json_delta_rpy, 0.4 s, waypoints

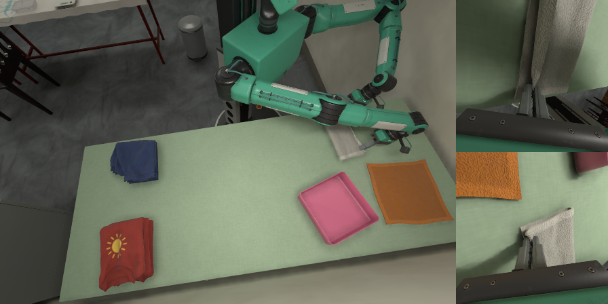R 652 60 27, -29 -43 -86, -49 -71 51, 4. L 465 176 29, -29 -43 -85, -49 -70 52, 4. Base. Camera 526 -647 947, -33 25 -91, 71 70 -6

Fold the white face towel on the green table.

{"right": {"position": {"x": -0.3, "y": 0.2, "z": -0.8}, "rotation": {"roll": -0.2, "pitch": 0.2, "yaw": 0.0}, "grip": 0.17}, "left": {"position": {"x": 0.5, "y": 0.3, "z": -0.7}, "grip": 0.17}, "base": {"forward": 0.1, "left": 0.1, "turn_left": 0.0}}
